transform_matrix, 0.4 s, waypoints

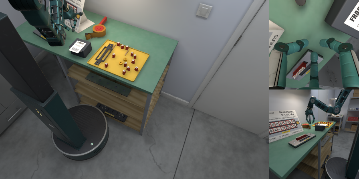R 442 197 1018, -11 -2 -99, -99 2 11, 31, tips 0 -24 153, 20 12 152, -21 12 153. Base. Camera -354 -683 1836, 52 21 -82, 44 -90 5
matrix: -0.021 -0.994 -0.106 0.442 -0.999 0.024 -0.024 0.197 0.026 0.105 -0.994 1.018; gripper: 0.031; thumb: 0.000 -0.024 0.153; index: 0.020 0.012 0.152; middle: -0.021 0.012 0.153
base: 0.000 0.000 0.000

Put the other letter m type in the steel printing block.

matrix: -0.328 -0.934 -0.142 0.474 -0.941 0.337 -0.045 0.046 0.090 0.118 -0.989 1.024; thumb: 0.000 -0.023 0.153; middle: -0.020 0.012 0.152
